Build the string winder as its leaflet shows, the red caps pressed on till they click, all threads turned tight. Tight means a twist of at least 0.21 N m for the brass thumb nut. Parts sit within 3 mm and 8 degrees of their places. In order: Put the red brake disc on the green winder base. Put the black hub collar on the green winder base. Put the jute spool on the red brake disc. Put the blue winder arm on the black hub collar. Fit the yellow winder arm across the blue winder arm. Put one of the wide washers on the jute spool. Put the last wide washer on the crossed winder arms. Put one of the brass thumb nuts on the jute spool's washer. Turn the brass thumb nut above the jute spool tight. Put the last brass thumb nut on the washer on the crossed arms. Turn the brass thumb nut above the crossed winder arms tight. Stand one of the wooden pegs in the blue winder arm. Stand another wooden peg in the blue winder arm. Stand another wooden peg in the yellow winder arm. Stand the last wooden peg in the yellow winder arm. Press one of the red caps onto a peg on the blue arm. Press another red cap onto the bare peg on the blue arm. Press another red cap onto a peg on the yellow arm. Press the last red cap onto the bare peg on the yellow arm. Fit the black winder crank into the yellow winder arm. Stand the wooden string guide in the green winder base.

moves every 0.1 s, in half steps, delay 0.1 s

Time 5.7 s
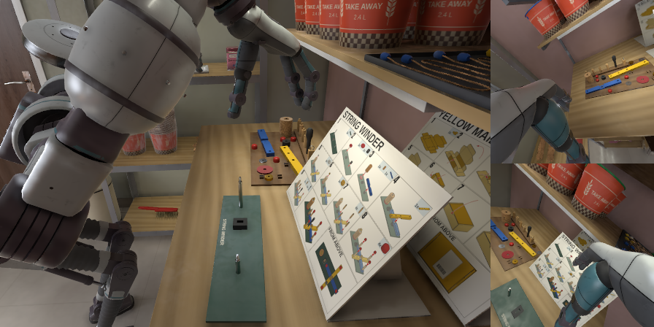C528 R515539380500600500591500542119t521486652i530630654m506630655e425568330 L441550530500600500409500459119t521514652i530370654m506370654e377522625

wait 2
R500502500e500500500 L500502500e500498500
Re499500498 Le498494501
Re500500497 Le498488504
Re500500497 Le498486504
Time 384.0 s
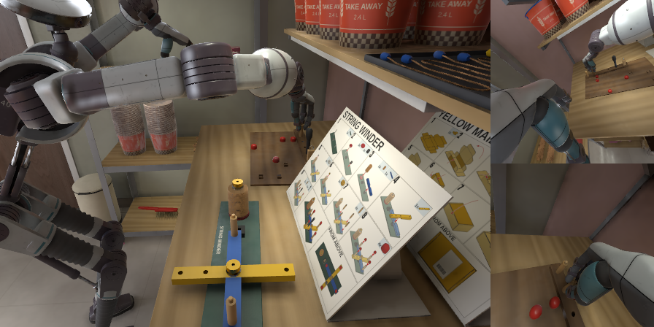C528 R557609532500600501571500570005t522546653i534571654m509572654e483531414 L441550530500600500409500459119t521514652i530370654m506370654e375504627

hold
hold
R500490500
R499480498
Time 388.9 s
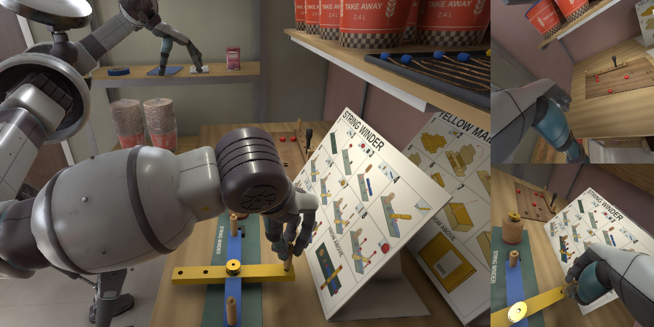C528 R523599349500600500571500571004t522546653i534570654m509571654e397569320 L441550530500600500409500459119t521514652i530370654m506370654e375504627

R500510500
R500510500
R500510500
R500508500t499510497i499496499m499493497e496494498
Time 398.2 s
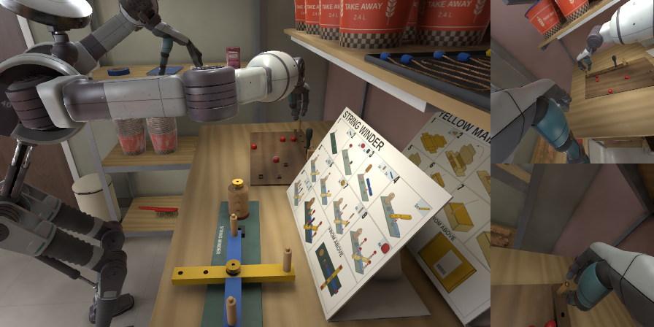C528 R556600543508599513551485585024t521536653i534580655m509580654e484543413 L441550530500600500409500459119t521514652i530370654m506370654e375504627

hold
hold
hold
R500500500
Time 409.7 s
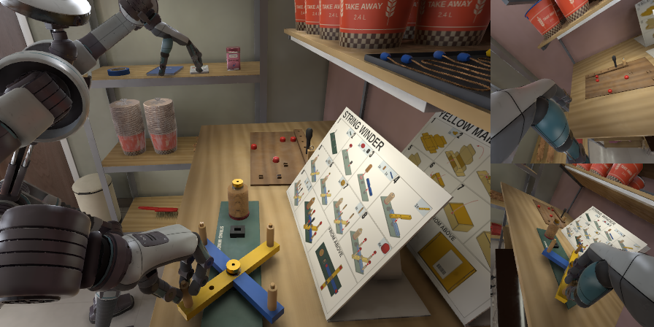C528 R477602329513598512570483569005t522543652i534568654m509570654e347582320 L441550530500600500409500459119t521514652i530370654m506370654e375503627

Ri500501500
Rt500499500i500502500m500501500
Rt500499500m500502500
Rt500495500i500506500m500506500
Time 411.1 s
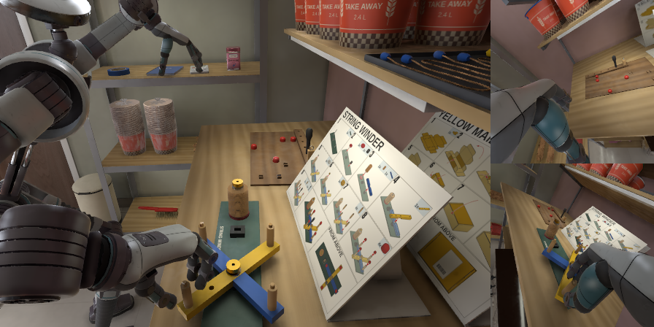C528 R477601329512598512570483569032t522531653i533584654m509584654e348581320 L441550530500600500409500459119t521514652i530370654m506370654e375503627

R500460500497500502500
R505458509
R515466526497502502500
R527476548
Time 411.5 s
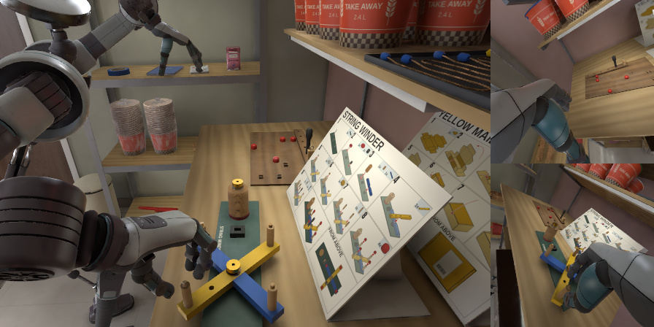C528 R477594330511599510571485569032t522531653i533584654m509584654e350578319 L441550530500600500409500459119t521514652i530370654m506370654e375503627

R535480569498502501500e527480492
R543482588498500501500e535474490
R546488603498500501500
R549494613498500501500
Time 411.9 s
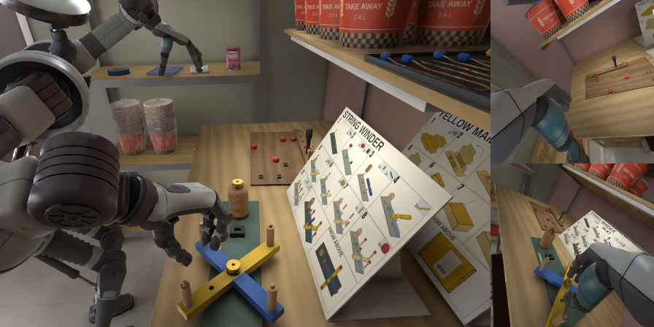C528 R485590346510599508572487569032t522531653i533584654m509584654e358573317 L441550530500600500409500459119t521514652i530370654m506370654e375503627

R549502616
R549506616498500501500e561472494
R548508615e568466496
R548510615500500503500e574468498
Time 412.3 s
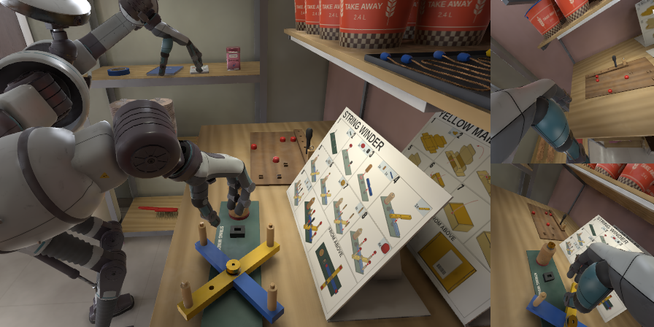C528 R495590371508599506572490569032t522532653i533584654m509584654e372567316 L441550530500600500409500459119t521514652i530370654m506370654e375503627

R549512613e584470504
R550514615500502500500e586468507
R552514614499502498500
R549516613498500501500
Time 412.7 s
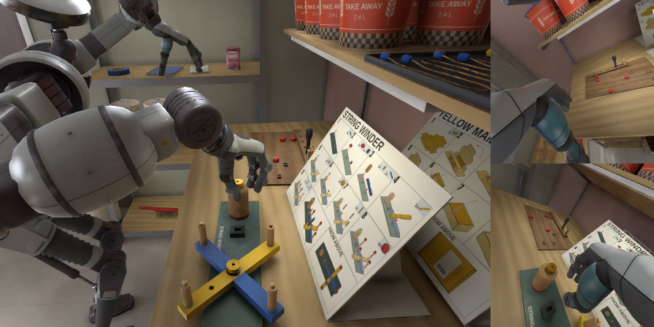C528 R505593395506600506573492568032t522532653i533584654m509584654e390560317 L441550530500600500409500459119t521514652i530370654m506370654e375503627

R548516615
R546518616500500500500
R543518616497500500500
R542516617
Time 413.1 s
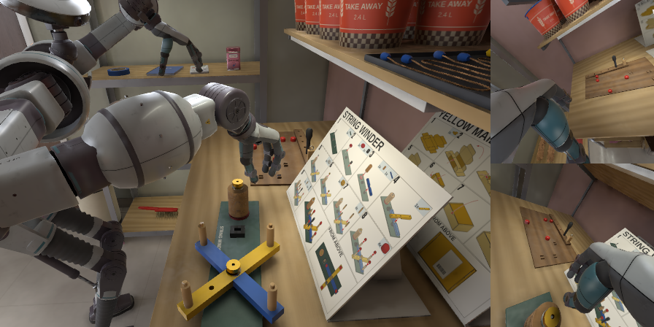C528 R515597420504600504573494568032t522532653i533584654m509584654e413554324 L441550530500600500409500459119t521514652i530370654m506370654e375503627

R537516618498500501500
R533518618
R531520620
R527524618500498500500e596476565
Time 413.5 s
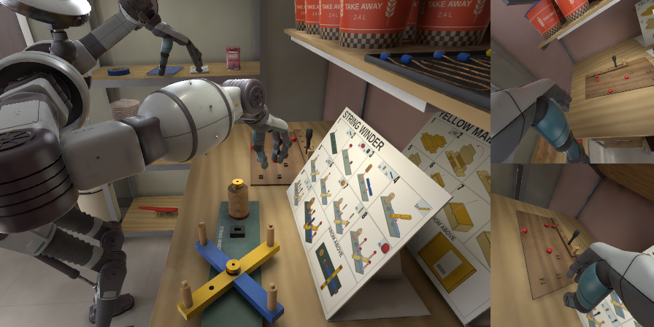C528 R522601445503600503573496569032t522532653i533584654m509584654e434547336 L441550530500600500409500459119t521514652i530370654m506370654e375503627

R522526617498498501500e593482572
R517530611e583490572 Le501502502
R513530599498500501500e571484566
R507528578498498501500e557478557
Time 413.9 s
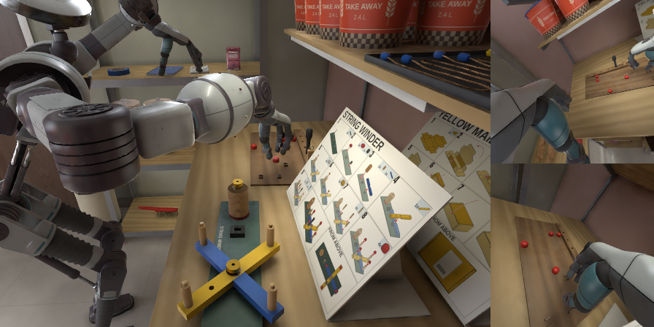C528 R526607470501600502572498569032t522532653i533584654m509584654e452543351 L441550530500600500409500459119t521514652i530370654m506370654e375503627

R504524558e543484546
R502518542499500498500e527494535
R499514528498500501500e518496524
R501508514
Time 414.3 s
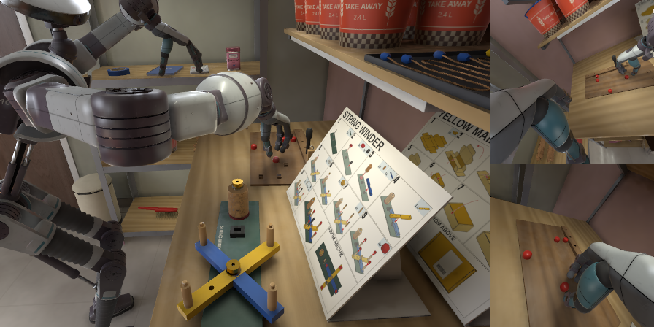C528 R526612482501600500572500570032t522532653i533584654m509584654e459541359 L441550530500600500409500459119t521514652i530370654m506370654e375504628

R502502506
hold
hold
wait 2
R502512499
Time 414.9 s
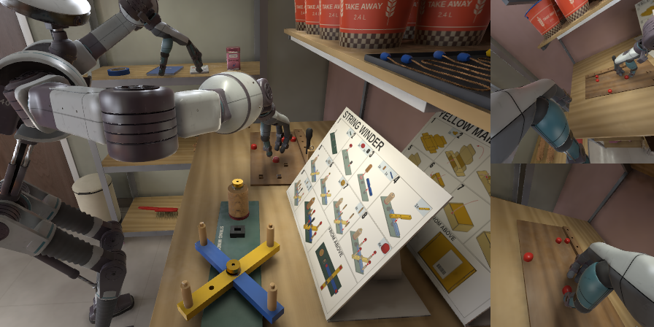C528 R527612483500600500571500570032t522532653i533584654m509584654e460541360 L441550530500600500409500459119t521514652i530370654m506370654e375503628

R503522498
R503526498
R503522498
R502514499
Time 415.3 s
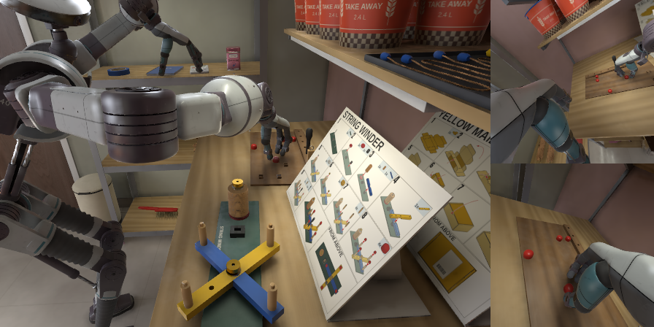C528 R527616483500600500571500570032t522532653i533584654m509584654e460542361 L441550530500600500409500459119t521514652i530370654m506370654e375503628

R500506500
hold
hold
hold
R500502500
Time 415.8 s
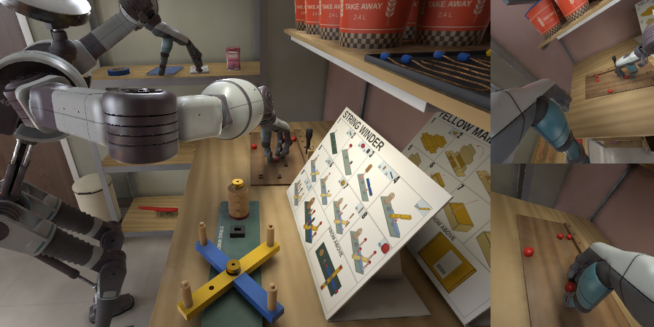C528 R527618482500600500571500570032t522532653i533584654m509584654e460542361 L441550530500600500409500459119t521514652i530370654m506370654e375503628

R500504500
R500508500
R500508500
R500508500
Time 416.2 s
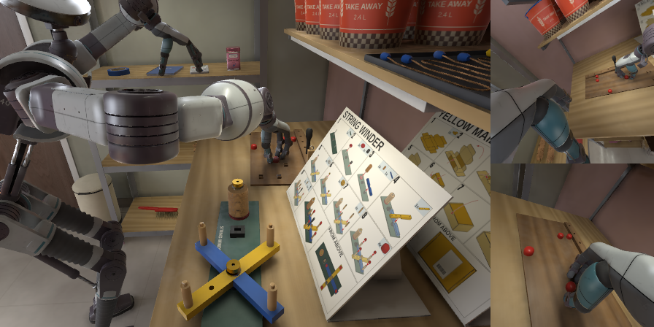C528 R527619482500600500571500570032t522532653i533584654m509584654e461542361 L441550530500600500409500459119t521514652i530370654m506370654e375503628

R500506500
R500500500
Rt500503500i500498500m500499500
Rt500507499i500497499m500497499
Rt501509499i500496499m500496499
hold
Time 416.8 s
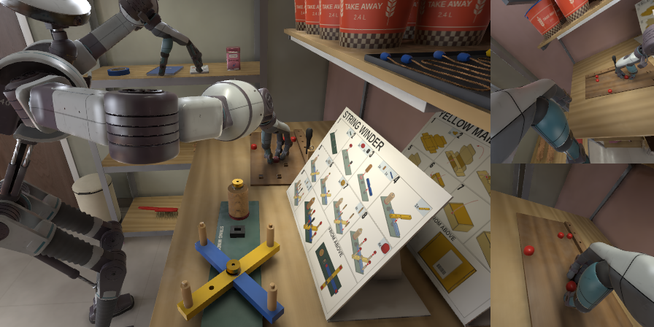C528 R527619482500600500571500570026t522535652i533582654m509582654e461542361 L441550530500600500409500459119t521514652i530370654m506370654e375503628

Rt500505499
Rt499492501i500504501m500504501
hold
hold
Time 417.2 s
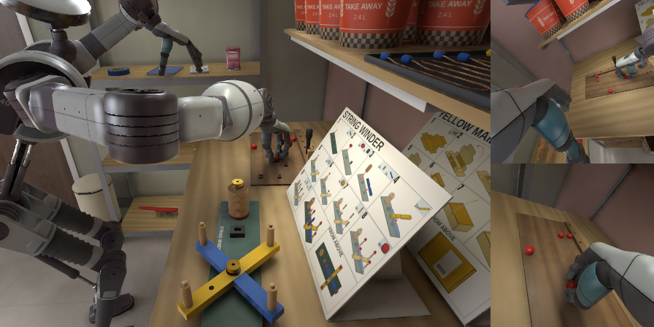C528 R527619482500600500571500570024t522537652i533582654m509582654e461542361 L441550530500600500409500459119t521514652i530370654m506370654e375503628

Rt500500501i500500501m500500501
Rt500504500i500496500m500496500
Ri500495500
R500502500t500505500i500494500m500495500
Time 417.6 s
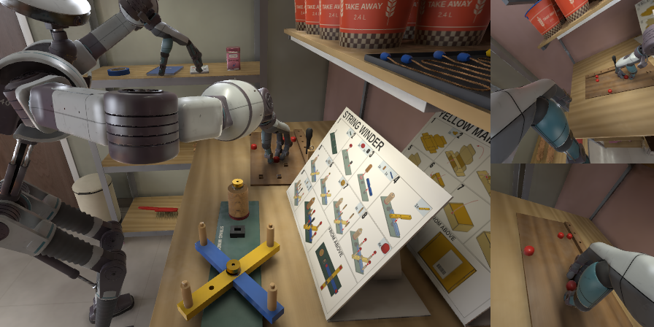C528 R527619482500600500571500570024t521536653i533581655m509581654e461542361 L441550530500600500409500459119t521514652i530370654m506370654e375503628

Ri500495500m500496500
R500502500i500495500m500496500
Rt500504500i500494500m500495500
Rt500505500i500494500m500495500
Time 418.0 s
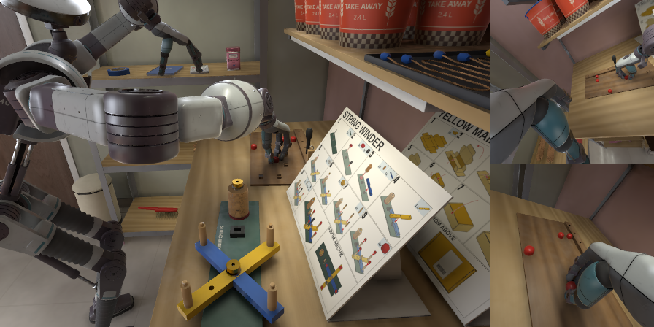C528 R527619482500600500571500570017t521538653i534575655m509576654e461542361 L441550530500600500409500459119t521514652i530370654m506370654e375503628

Rt501500500i500494500m501500500
Rt500504499i500498499m500499499
Rt501511497i499496498m500496498
Rt502518495i498494497m499492497
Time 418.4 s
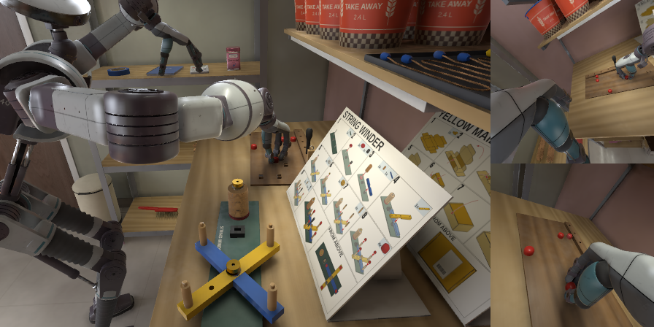C528 R527619483500600500571500570015t521538653i534572655m509575654e461542361 L441550530500600500409500459119t521514652i530370654m506370654e375503628

R500502500t502519494i498492497
Ri499491497m499492497
Rt502518495i499491497
hold
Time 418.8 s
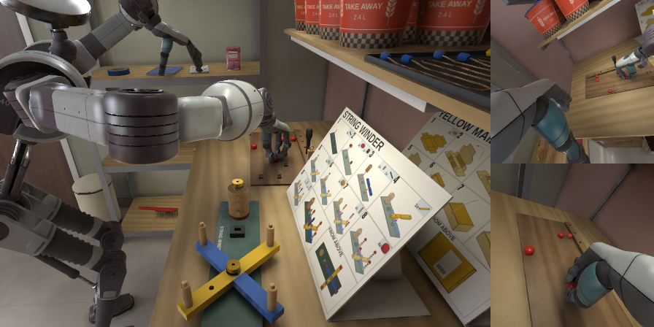C528 R527619482500600500571500570012t521540653i534572655m508574654e461542361 L441550530500600500409500459119t521514652i530370654m506370654e375503628

Rm500492497
R500500500
R500492500
R500484497
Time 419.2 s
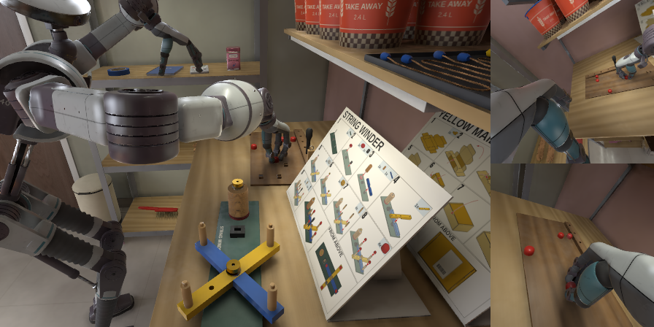C528 R527619482500600500571500570012t521541653i534572655m509574654e461542361 L441550530500600500409500459119t521514652i530370654m506370654e375503628

R499474486
R498470468
R496466442
R494464419
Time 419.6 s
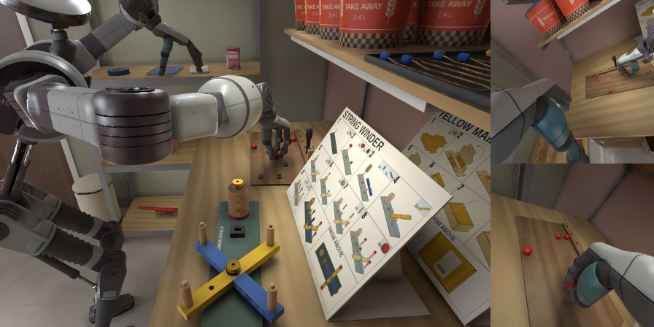C528 R527613476500600500571500570012t521541653i534572655m509574654e456541355 L441550530500600500409500459119t521514652i530370654m506370654e375504628

R489464397
R486468383
R485472375
R485476375
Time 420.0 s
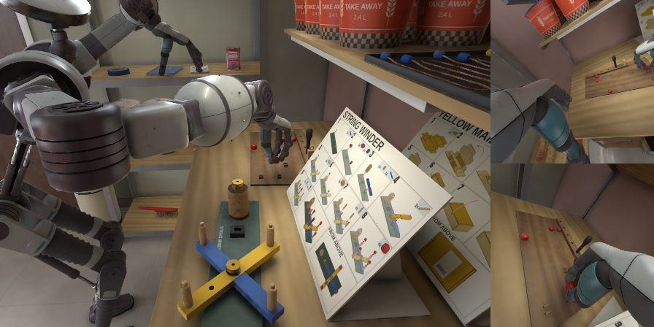C528 R524605452501600500571499570012t521541653i534572655m509574654e439544339 L441550530500600500409500459119t521514652i530370654m506370654e375504628

R485480375
R487482374
R488480373
R488480373e421534460
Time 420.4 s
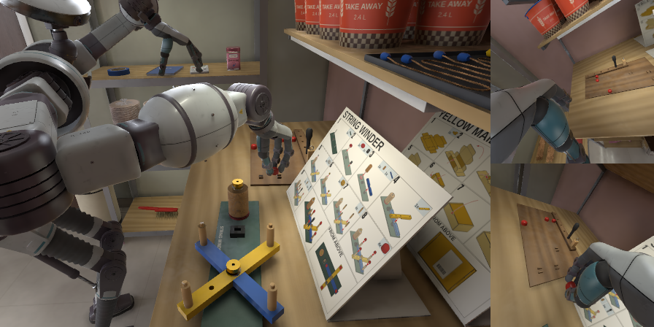C528 R522601425501600500571499570012t521541653i534572655m509574654e421552327 L441550530500600500409500459119t521514652i530370654m506370654e375504628

R488482373e426526466
R490482372
R490482372
R493480372
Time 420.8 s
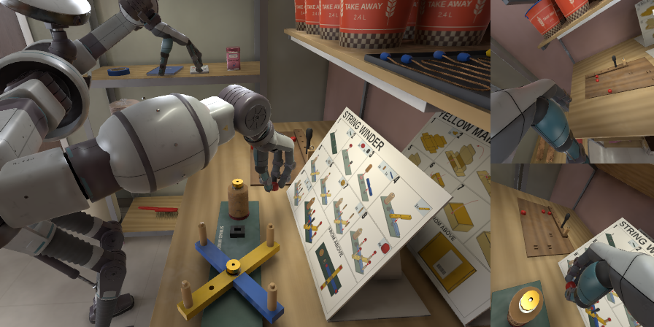C528 R519597398501600500571499570012t521541653i534572655m509574654e405558321 L441550530500600500409500459119t521514652i530370654m506370654e375503628

R493482372e452520487
R491482373e456514488
R491484373
R491484373
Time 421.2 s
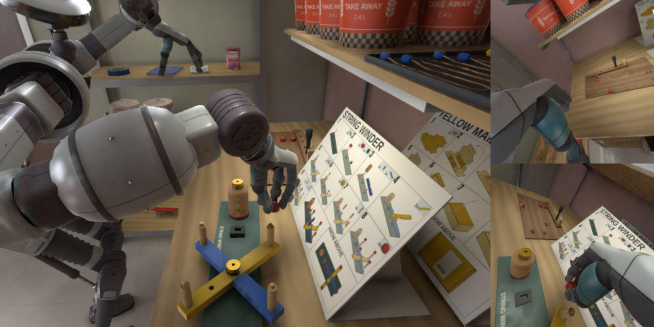C528 R517593371501600501571499570012t521541653i534572655m509574654e395562318 L441550530500600500409500459119t521514652i530370654m506370654e375504628

R490488372
R489490375e482504496
R491496386
R492504400
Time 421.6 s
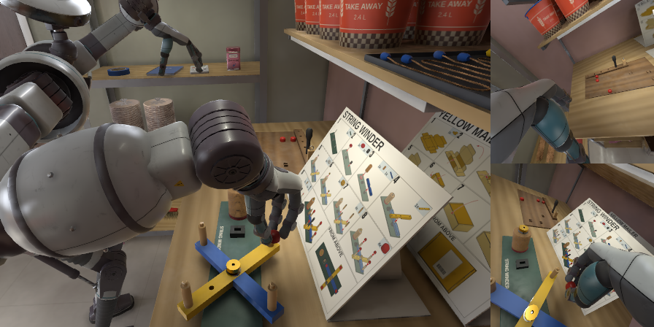C528 R515591345501600501571499570012t521541653i534572655m509574654e390565318 L441550530500600500409500459119t521514652i530370654m506370654e375504628

R494508419
R495512438
R498512458
R498510474
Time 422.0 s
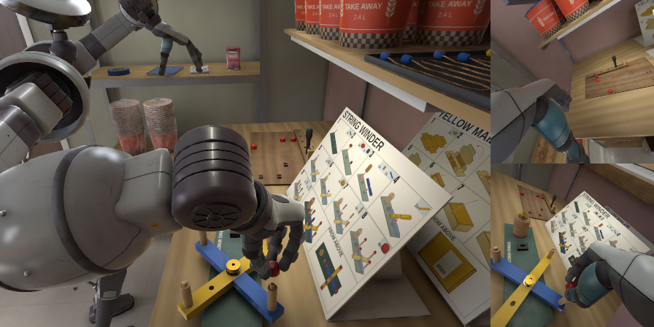C528 R514593331501600501571499570012t521541653i534572655m509574654e389566318 L441550530500600500409500459119t521514652i530370654m506370654e375504628

R499506488
hold
R500500500498500501500
hold
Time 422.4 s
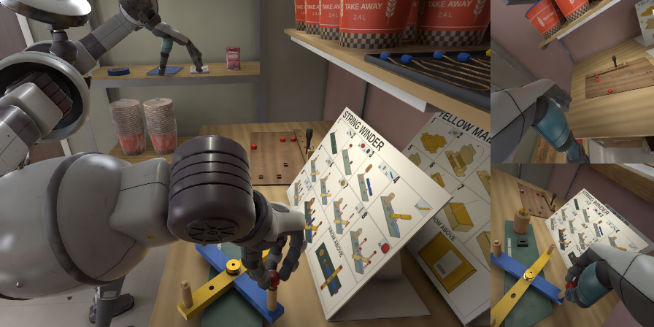C528 R514594330500600500571500570012t521541653i534572655m509574654e389566318 L441550530500600500409500459119t521514652i530370654m506370654e375504628

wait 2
R500500497
R500502497
R499504496
R499508496
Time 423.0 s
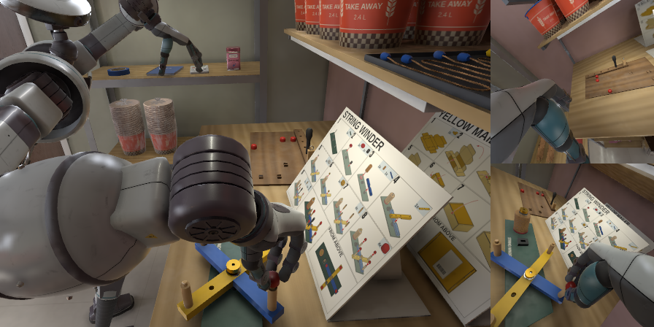C528 R514594329500600500571500570012t521541653i534572655m509574654e389566318 L441550530500600500409500459119t521514652i530370654m506370654e375504628

R500510497
R500510500
R500508500
R500508500
